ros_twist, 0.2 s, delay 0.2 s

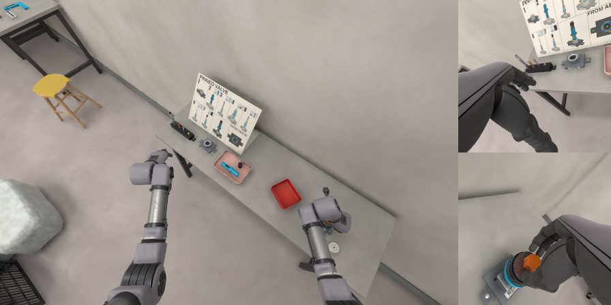R 332 -452 135, 2 1 -100, -32 -95 -1, 35, tips 15 22 124, 23 72 125, 5 72 125, -11 40 66, -27 38 60. L 571 262 217, 0 0 -100, -100 0 0, 96, tips 15 12 123, 26 -105 124, 5 -106 125, -16 -106 122, -40 -102 103. Base. Camera 223 -2 1033, 45 -2 -89, -4 -100 0

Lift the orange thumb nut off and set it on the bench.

right_twist: {linear: {x: -0.002, y: 0.000, z: 0.002}, angular: {x: 0.01, y: 0.01, z: -1.14}}
right_gripper: {position: 0.035}
right_thumb: {thumb_x: 0.000, thumb_y: 0.000, thumb_z: 0.000}
right_index: {index_x: 0.000, index_y: 0.000, index_z: 0.000}
right_middle: {middle_x: 0.000, middle_y: 0.000, middle_z: 0.000}
right_ring: {ring_x: 0.000, ring_y: 0.000, ring_z: 0.000}
right_little: {little_x: 0.000, little_y: 0.000, little_z: 0.000}
left_twist: {linear: {x: 0.000, y: 0.000, z: 0.000}, angular: {x: 0.00, y: 0.00, z: 0.00}}
left_gripper: {position: 0.096}
left_thumb: {thumb_x: 0.000, thumb_y: 0.000, thumb_z: 0.000}
left_index: {index_x: 0.000, index_y: 0.000, index_z: 0.000}
left_middle: {middle_x: 0.000, middle_y: 0.000, middle_z: 0.000}
left_ring: {ring_x: 0.000, ring_y: 0.000, ring_z: 0.000}
left_little: {little_x: 0.000, little_y: 0.000, little_z: 0.000}
cmd_vel: {linear: {x: 0.000, y: 0.000}, angular: {z: 0.00}}
